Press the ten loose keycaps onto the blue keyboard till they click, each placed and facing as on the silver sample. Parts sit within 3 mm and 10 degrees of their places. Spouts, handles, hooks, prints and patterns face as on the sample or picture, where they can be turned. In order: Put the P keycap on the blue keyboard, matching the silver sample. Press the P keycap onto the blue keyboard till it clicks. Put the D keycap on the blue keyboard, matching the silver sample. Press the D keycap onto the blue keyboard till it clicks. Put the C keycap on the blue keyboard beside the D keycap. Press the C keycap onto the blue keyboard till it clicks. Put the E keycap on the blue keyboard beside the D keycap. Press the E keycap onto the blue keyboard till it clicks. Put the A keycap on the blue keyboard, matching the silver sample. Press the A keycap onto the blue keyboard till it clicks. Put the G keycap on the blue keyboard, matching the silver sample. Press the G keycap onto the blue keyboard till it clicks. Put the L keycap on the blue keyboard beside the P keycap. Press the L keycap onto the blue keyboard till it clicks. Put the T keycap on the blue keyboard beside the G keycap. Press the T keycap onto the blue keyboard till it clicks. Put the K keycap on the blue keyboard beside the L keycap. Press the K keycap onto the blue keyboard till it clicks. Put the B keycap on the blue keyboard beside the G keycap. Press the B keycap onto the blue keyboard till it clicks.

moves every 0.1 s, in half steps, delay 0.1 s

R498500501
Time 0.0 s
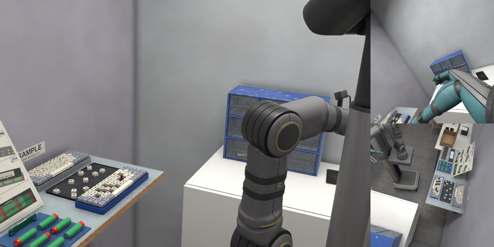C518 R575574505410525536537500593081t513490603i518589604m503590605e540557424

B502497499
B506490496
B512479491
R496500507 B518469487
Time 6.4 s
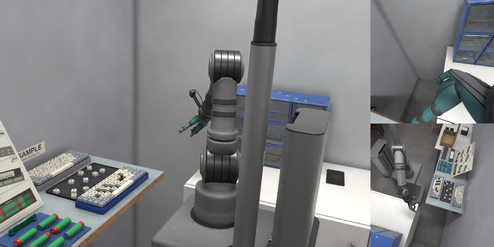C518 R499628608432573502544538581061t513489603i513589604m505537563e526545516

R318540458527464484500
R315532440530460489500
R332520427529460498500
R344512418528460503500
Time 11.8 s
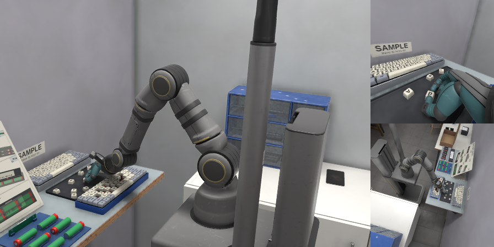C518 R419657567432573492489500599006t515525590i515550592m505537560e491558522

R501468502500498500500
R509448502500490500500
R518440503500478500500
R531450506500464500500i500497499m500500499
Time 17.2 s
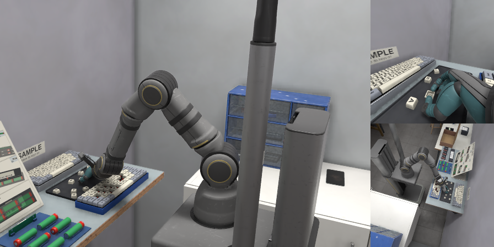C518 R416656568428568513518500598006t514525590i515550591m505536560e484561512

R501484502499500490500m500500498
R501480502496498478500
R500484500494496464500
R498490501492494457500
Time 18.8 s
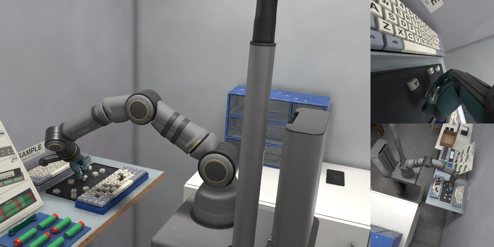C518 R420655566541591499502500600006t515525590i515551592m505536557e471580522

R501508502
hold
hold
hold
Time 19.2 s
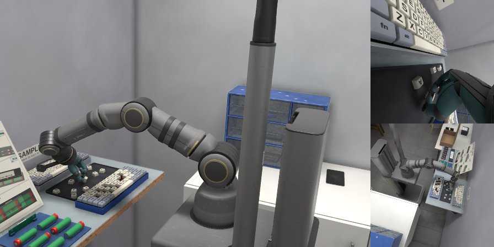C518 R420656566545589500501500600006t515525590i515551592m505536557e471582522

Rt500501500i500498499
Rt500501500i500499500
Rt500499500i500501500
Rt500498500i500502500
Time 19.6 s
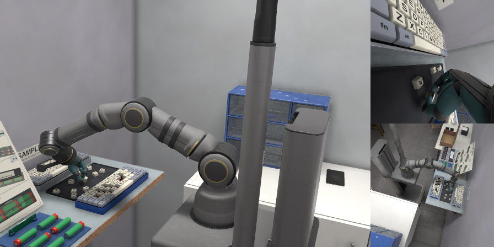C518 R420656566545589500501500600006t514525591i515550592m505536557e471582522

Rt500497500i500503500
Rt499495500i499507499m500500502
Rt500498500i499506500m500500503
Rt500499500m500500504
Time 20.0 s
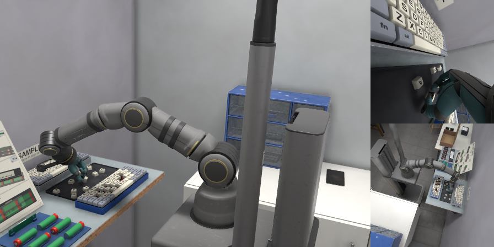C518 R420656566545589500501500600013t514521590i515556591m505536559e471582522

hold
R500496500
R500492500
R500488500m500500501
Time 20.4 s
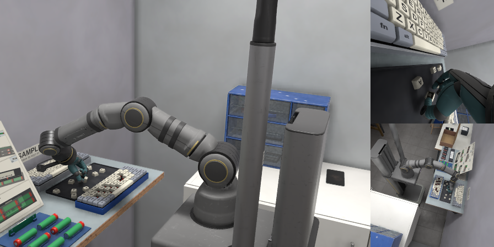C518 R420656566545589500501500600014t514521591i514558592m505536562e471582522

R502486501499500504500
R504480501499500513500
R507478502499500527500
R509482502500500546500
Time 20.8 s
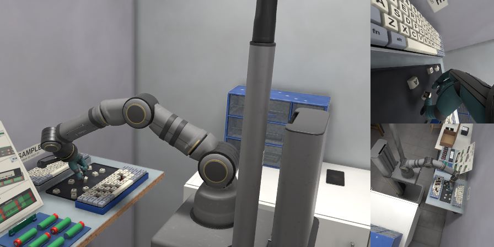C518 R420653566538592500501500600014t514521591i514558592m505536562e474576522

R513490503500500560500
R515494500501500568500
R517498501501500568500e566428475
R517498501501500568500
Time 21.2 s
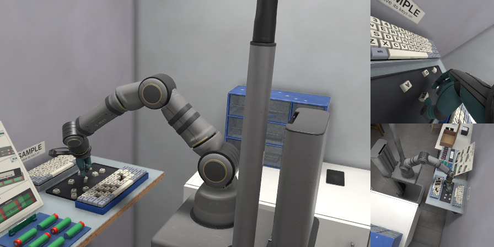C518 R421651566499600501501499600014t514521591i514558592m505536562e486561519

R516500499500500566500
R514500498498500559500
R512502499498500552500
R510502499499500546500
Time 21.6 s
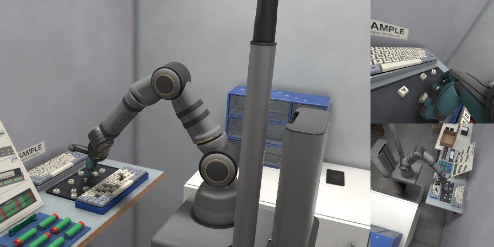C518 R422651566461592501501499600014t514521591i514558592m505536562e493555513

R510506499499500542500
R508506500499500540500
R506504500499500542500
R504502499499500540500
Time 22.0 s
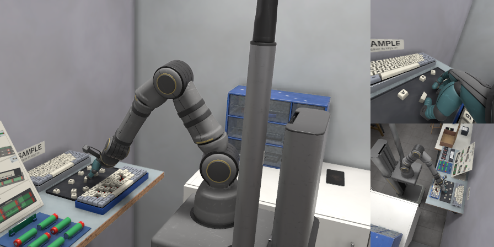C518 R424652566439579501502500600014t514521591i514558592m505536562e494554515

R502502499500500535500
R500502500500498523500
hold
hold
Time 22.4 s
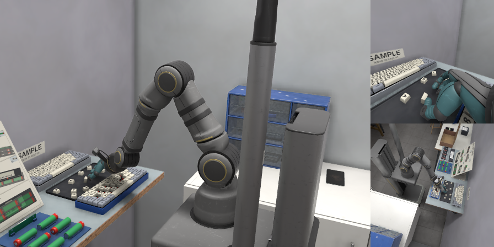C518 R424652566427568501501500600014t514521591i514558592m505536562e494555519

R500500500
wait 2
R492504500
R484510501
R479516500498498501500
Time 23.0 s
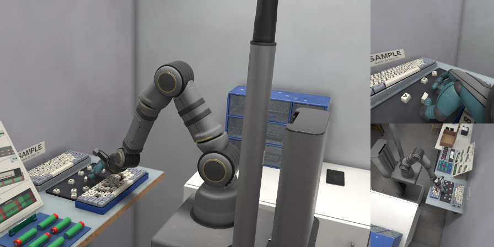C518 R423652566427568501501500600014t514521591i514558592m505536562e493556519

R480516502e485514515
R488516501
R492512502t500502500i500497500
R498510501t501505500i501495500
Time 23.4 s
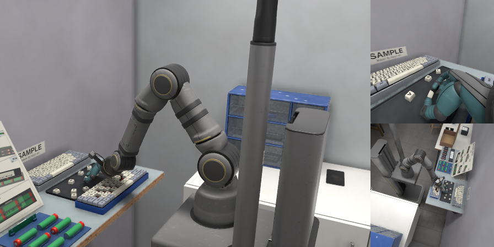C518 R420655566427568500500501600014t514521591i514558592m505536562e490558521

Ri501495500
Rt500503500i501494500
Rt500502500i501495500
Rt500498500i500499499
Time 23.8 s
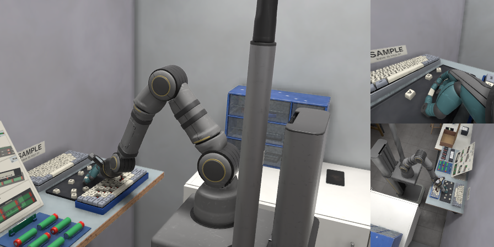C518 R419656566427568500500500600007t515525591i515552592m505536562e490558522

Rt500500499i500498498m500500499
Rm500500497
Rt500503499
R500496500i500498500m500500497
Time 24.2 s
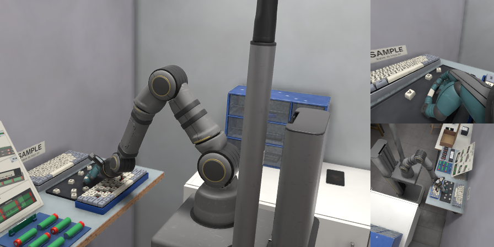C518 R420656566427568500500500600007t515524590i515551591m505536561e490558522

R500492500499500498500
R500486500500500492500m500500498
R499482502499500482500i500497499
R499484502500500469500
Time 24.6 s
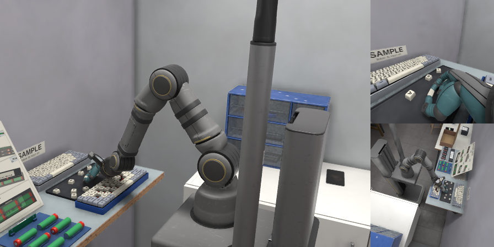C518 R420655566429570500500501600006t515525590i515551592m505536558e491557520

R497490503501500460500
R496494501500498456500
R494494500501496458500e484506459
R492496500502496462500
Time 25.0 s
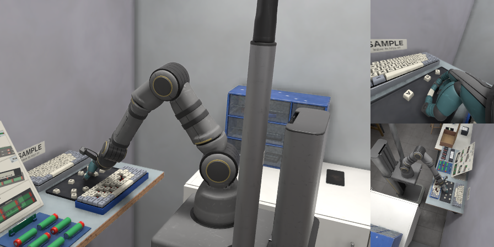C518 R420653566448585500500500600006t515525590i515551592m505536558e490556511

R494498500502498462500
R496500501501498454500
R496500501501498444500
R496502501499498438500
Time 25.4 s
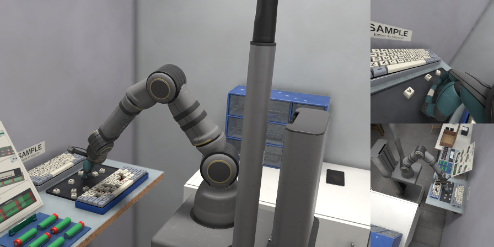C518 R419653566472596501498499600006t515525590i515551592m505536558e488558515

R494504500500496435500
R494504500500496435500
R494506500503496437500
R496508499503498445500
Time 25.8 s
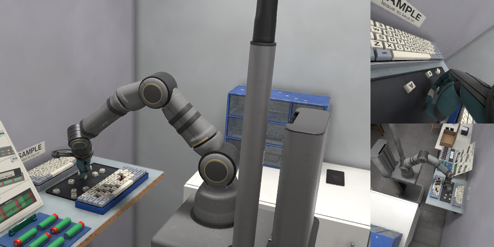C518 R419654566512599501496500600006t515525590i515551592m505536558e480567519

R498510501503498460500
R500510500502498477500
R501508502501498489500
R501506502
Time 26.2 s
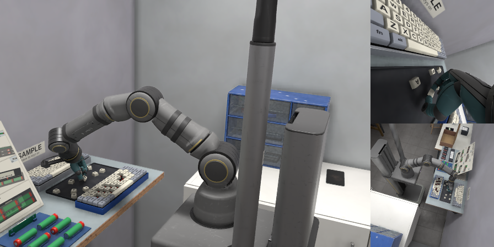C518 R419656566535594502495500600006t515525590i515551592m505536558e474575520

R501502502
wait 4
R501498502
hold
hold
hold
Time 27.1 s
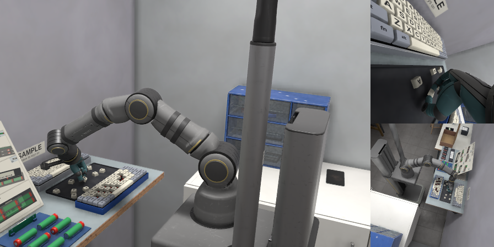C518 R419656566536593502495499600006t515525590i515551592m505536558e474575520

Rt500501500i500499500
Rt500499500i500501500
hold
Rt500498500i500502500
Rt500497500i500502500
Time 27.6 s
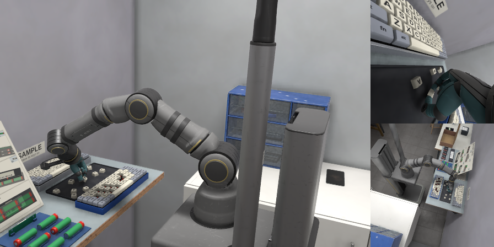C518 R419656566536593502495499600008t515523591i515552592m505536558e474575520

Rt499496500i499504500
Ri499506500m500500502
Rt500499500m500500503
Ri500502499m500500504
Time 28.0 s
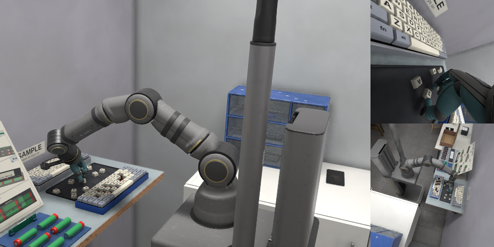C518 R419656566536593502495499600015t514520591i514558592m505536559e474575520

hold
R501498502
R501494502
R501490502
R502486501
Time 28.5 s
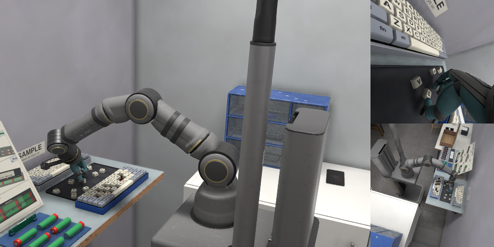C518 R419655566536593502495499600015t514520591i514558591m505536562e474575520

R502482501498500507500
R504478501497500519500
R507480502498500538500m500500501
R511486501497500555500
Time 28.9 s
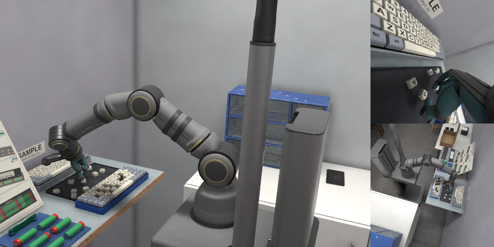C518 R420652566529596502495500600015t514520591i514558591m505536562e479569520

R515492502496500566500
R517496501495500570500e564438476
R515498502497500569500
R513500501496500566500
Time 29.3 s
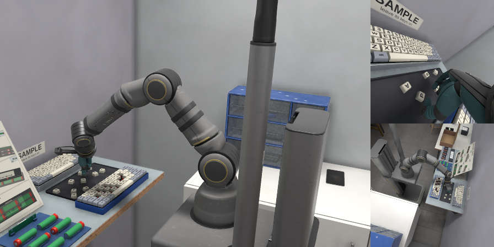C518 R421651567488599500495499600015t514520591i514558591m505536563e490557516

R511502501495500557500
R510502499494500545500
R510504499495500535500
R508504500496500530500
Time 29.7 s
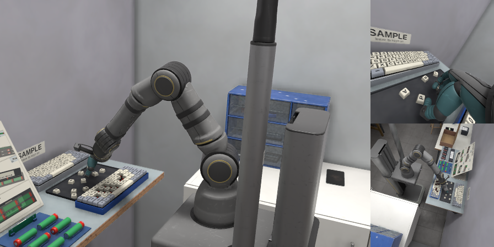C518 R422651567455589498495499600015t514520591i514558591m505536563e492555510

R507504502496502530500
R502502501497500532500
R502502499499500532500
R499502498499498527500
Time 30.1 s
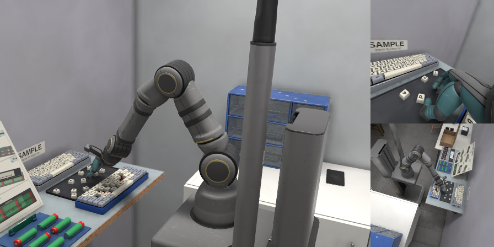C518 R423651567439579497495500600015t514520591i514558591m505536563e495554517

hold
hold
hold
hold
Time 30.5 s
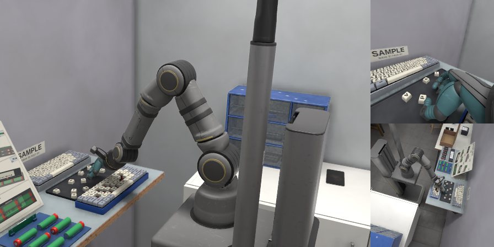C518 R422652566432573496495500600015t514520591i514558591m505536563e496554520

R490506501500486500500
R480512502500470500500
R475516501498464501500
R480518502498468501500
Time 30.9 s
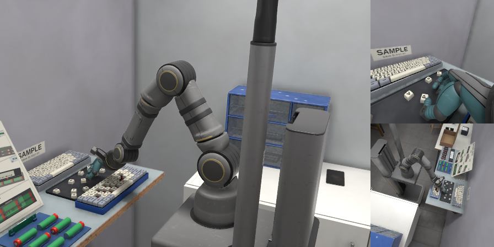C518 R420653566433573489483500599015t514520591i514558591m505536563e495556525

R487516499499478502500
R494514500501488502500t500503500i500498500
R498508501t500505500i500495500
R498506501500498500500
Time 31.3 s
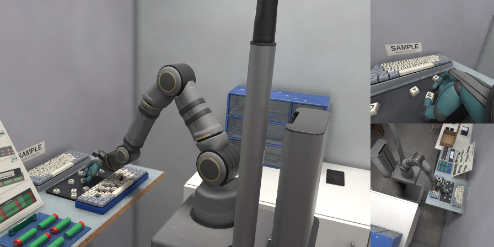C518 R418656565434573480471500596013t514521591i514557591m505536563e495558529

Rt500503500i500495500
Rt500502500i500495500
Rt500502500i500495500
Rt500502500i501495500
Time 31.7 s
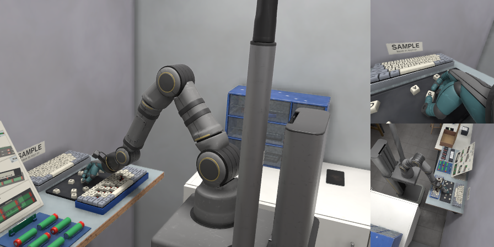C518 R418656565435573479470500596006t515526591i515551592m505536563e495558530

Rt500499499i500499499
Rt500501498i500498498m500500498
Rm500500497
R501496502t500503499
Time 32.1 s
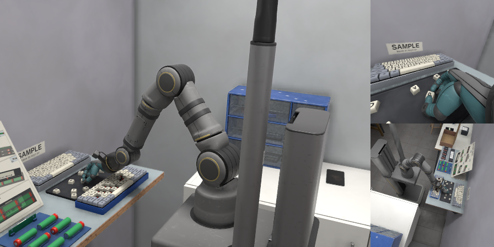C518 R418657565435573479470500596006t514525590i515550591m505536562e495558530

R501484502i500497500m500500497
R502468501500502500500
R513450501498508501500
R527440501498518501500
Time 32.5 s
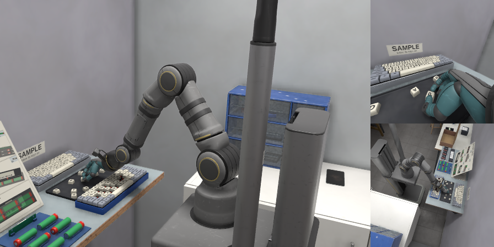C518 R418653566434573480471500596005t514525590i515550592m505536558e498556527

R549452503500536500500
R568472506500548500500
R587490507500556500500
R600498509500560500500
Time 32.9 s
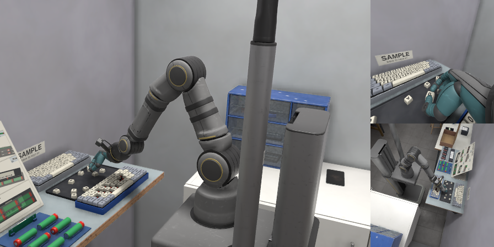C518 R427645566431572495493501600005t514525590i515550592m505536558e504550517

R600504507500560500500
R590508508499558498500
R568514506499548498500
R549518505501536498500
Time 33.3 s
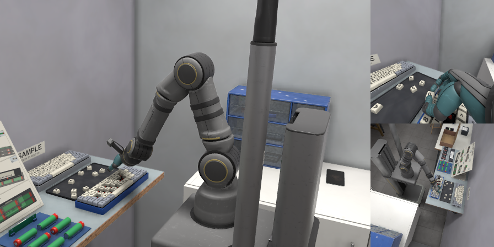C518 R445645568433572520530501596005t514525590i515550592m505536558e507548513

R526518503501520498500
R511516501
hold
hold
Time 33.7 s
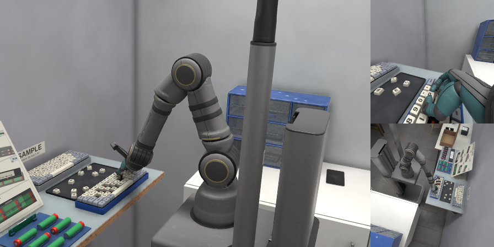C518 R450648569437572528541501591005t514525590i515550592m505536558e505549513

hold
Rt501502500i501497498m500500499
hold
R499500502
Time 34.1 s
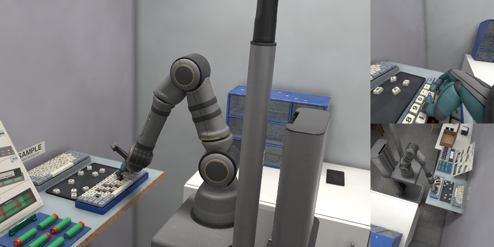C518 R450649569437573528541500591006t515525591i515550592m505536557e505549513

R499502502500496500500
R499504502500492500500
R501506502
R501508502
